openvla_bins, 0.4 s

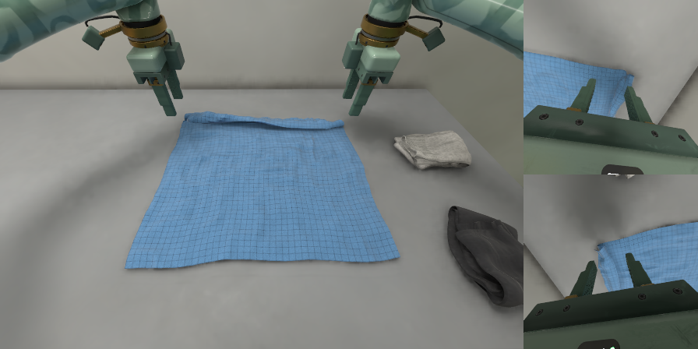R 196 -159 464, -2 59 81, -1 81 -59, 50. L -191 -159 464, 0 59 81, 1 -81 59, 50. Base. Head 0 50. Camera 485, 0 -64 -77

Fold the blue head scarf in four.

123 127 129 128 128 128 117 137 127 129 128 128 128 117 128 128 128 128 128
